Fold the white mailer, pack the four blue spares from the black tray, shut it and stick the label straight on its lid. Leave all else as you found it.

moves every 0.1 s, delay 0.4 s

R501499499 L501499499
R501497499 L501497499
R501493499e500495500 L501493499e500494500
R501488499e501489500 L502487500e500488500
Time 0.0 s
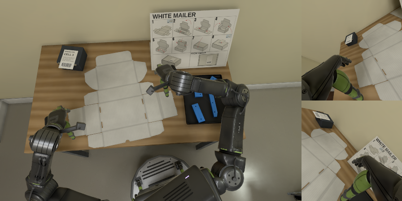C569 R511689340499600500464500593096t515488623i521606624m504606625r487607622l472604602e586680322 L416693296500600499535499406096t515512623i521394624m504394625r487393622l472396602e396700231

R501483500e501483500 L501482500e500483500
R502478500e500480500 L501478499e500480501
R502474499e499478500 L501474499e501478502
R501473499e499476500 L502473499e501476503
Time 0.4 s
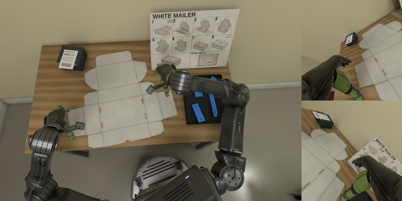C569 R511687340500600500464500593096t515488623i521606624m504606625r487607622l472604602e586679322 L416691295500600499535499406096t515512623i521394624m504394625r487393622l472396602e396699231

R501477499e500478500 L502477499e500478501
R501477499e500478500 L501477499e500478500
R501478499e500479500 L501478499e500479500
R501477499e500479500 L501477499e500478500
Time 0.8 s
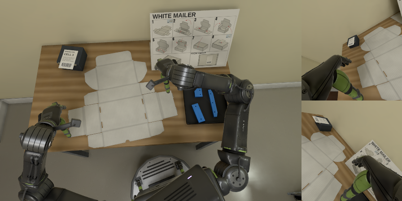C569 R511677340499600500464500593096t515488623i521606624m504606625r487607622l472604602e586671321 L416681296500600499535500406096t515512623i521394624m504394625r487393622l472396602e397691232

R501480499e500480500 L501479500e500480500
R501479500e500480500 L501478500e500480500
R502480500e500481500 L501480499e500481500
R502479499e500481500 L502480499e500481500
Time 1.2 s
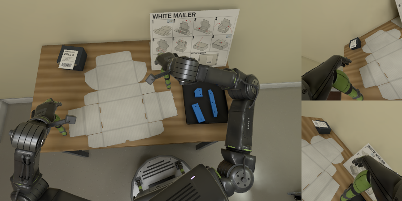C569 R511667340500600500464500593096t515488623i521606624m504606625r487607622l472604602e586661321 L416671295500600499535499406096t515512623i521394624m504394625r487393622l472396602e397681232

R501481499e500482500 L502480499e500481500
R501481499e500482500 L501481499e500482500
R501482499e500483501 L501481499e500483500
R501479499e500480500 L501478499e500480501
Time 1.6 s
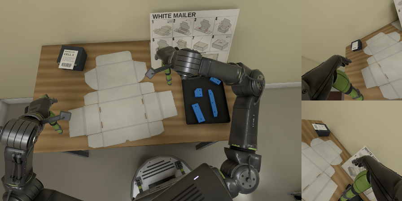C569 R511658340500600500464500593096t515488623i521606624m504606625r487607622l472604602e586652321 L416663296500600499535499406096t515512623i521394624m504394625r487393622l472396602e397672232

R501480499e500481500 L501479499e500481500
R502480499e500482500 L502481499e500482500
R502481499e500483501 L502481499e500482500
R502482499e501482501 L501482499e500482499
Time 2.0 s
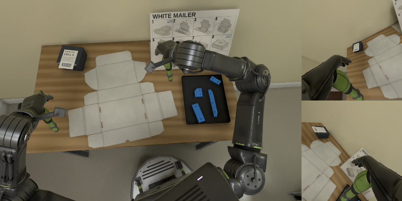C569 R511650340500600500464500593096t515488623i521606624m504606625r487607622l472604602e586644321 L416654296500600499535499406096t515512623i521394624m504394625r487393622l472396602e397664232

R501487499e502485501 L501486499e499485497
R501492499 L501492499e499492497
hold
hold
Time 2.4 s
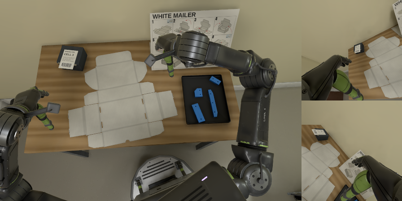C569 R511642340500600500464500593096t515488623i521606624m504606625r487607622l472604602e586635321 L416646296500600499535499406096t515512623i521394624m504394625r487393622l472396602e397655232

hold
hold
hold
B500502499
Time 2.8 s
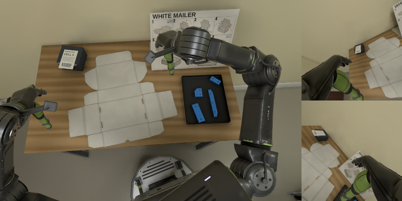C569 R511640340500600500464500593096t515488623i521606624m504606625r487607622l472604602e586631322 L416644295500600499535499406096t515512623i521394624m504394625r487393622l472396602e396651230

B498509493
B497520485
R498498497 B495532478
B494541472
B493548466
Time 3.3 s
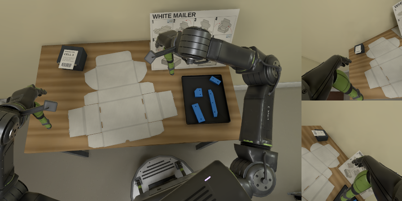C569 R511640340499600500464500593096t515488623i521606624m504606625r487607622l472604602e586631321 L416644296500600499535499406096t515512623i521394624m504394625r487393622l472396602e396651231

B493554462
B492557460
B492556460
B492554462
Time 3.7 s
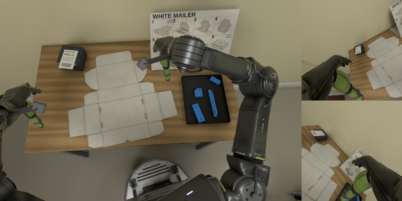C569 R507639333499600500471500596096t515488623i521606624m504606625r487607622l472604602e581631311 L409644296500600499528499404096t515512623i521394624m504394625r487393622l472396602e386651232

B493551465
B494543470
B495535475
B496525482
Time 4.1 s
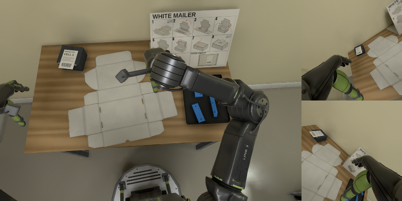C569 R499639323500600500483500598096t515488623i521606624m504606625r487607622l472604602e571631293 L397644298500600499516499401096t515512623i521394624m504394625r487393622l472396602e368651238

B498514490
hold
L504498499
hold
